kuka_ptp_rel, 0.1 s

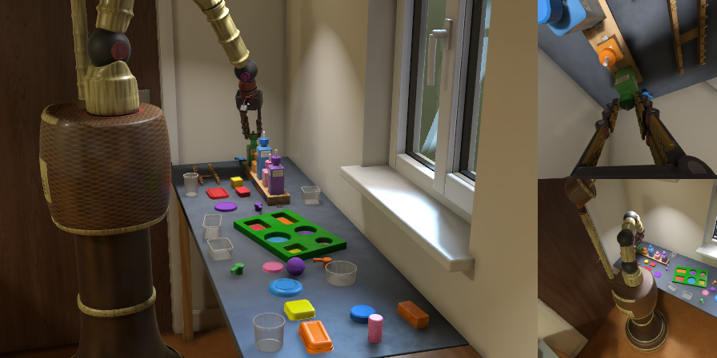R joints -23 16 66 67 51 19 -85, 588 307 943, 20 35 -91, -87 50 0, 31. Torso joints 394. Camera -247 -2188 1633, 32 89 -32, 94 -34 0

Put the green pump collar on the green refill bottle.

PTP_REL {A1 0.01, A2 0.12, A3 -0.05, A4 -0.08, A5 -0.01, A6 0.01, A7 0.00}
GRIP(24.0)
